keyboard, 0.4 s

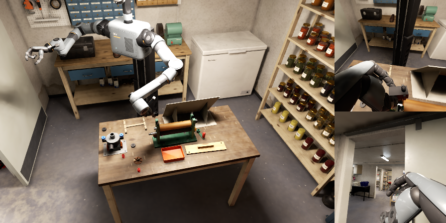R -902 732 1327, -27 57 -78, -80 -58 -15, 23, tips 17 19 124, 26 73 125, 6 44 75, -13 40 66. L -93 994 1085, 54 82 18, 62 -24 -75, 6, tips 16 -29 123, 24 -58 125, 6 -45 64, -14 -43 56. Base. Camera 1288, 1 66 75, 100 -1 0

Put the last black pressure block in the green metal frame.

R> x1 L> d1 f26 w5 i5 e10 j9 x6 thumb 0 10 4 index 1 -9 5 middle 0 0 -1
